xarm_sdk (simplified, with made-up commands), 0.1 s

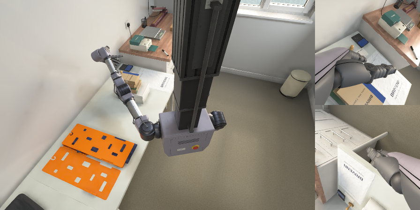R 544 -160 169, 74 66 13, 28 -14 -95, 29, tips 55 104 74, 30 143 97, 5 153 102, -20 145 98, -44 122 85. L 685 359 394, -3 -83 -56, -84 -29 46, 61, tips 71 -45 112, 27 -117 119, 5 -125 121, -18 -128 112, -43 -117 91. Base. Camera -548 219 1259, 64 -7 -76, -16 -99 -4
right.set_servo_cartesian([544.1, -159.6, 169.4, -82.4, -16.9, -50.7])
right.set_gripper_position(260)
right.move_thumb(55.3, 103.7, 74.1)
right.move_index(30.3, 143.0, 96.9)
right.move_middle(5.0, 153.2, 101.7)
right.move_ring(-20.1, 144.6, 97.7)
right.move_little(-44.2, 121.8, 85.4)
left.set_servo_cartesian([684.6, 359.3, 393.7, 140.8, -43.3, -41.8])
left.set_gripper_position(541)
left.move_thumb(71.3, -44.7, 112.4)
left.move_index(27.1, -116.7, 119.4)
left.move_middle(5.0, -125.1, 120.7)
left.move_ring(-18.3, -128.1, 111.5)
left.move_little(-43.1, -117.1, 91.1)
base.move(0.0, 0.0, 0.0)

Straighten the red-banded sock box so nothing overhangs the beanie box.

right.set_gripper_position(261)
right.move_index(30.4, 142.9, 97.4)
right.move_middle(5.0, 153.1, 101.8)
right.move_ring(-20.0, 144.8, 98.0)
right.move_little(-44.1, 122.3, 84.9)
left.set_gripper_position(850)
left.move_thumb(19.0, 9.9, 124.2)
left.move_index(25.7, -105.8, 124.4)
left.move_middle(5.0, -107.6, 125.6)
left.move_ring(-16.3, -110.3, 120.2)
left.move_little(-39.7, -102.7, 102.5)
base.move(0.0, -0.1, 0.0)
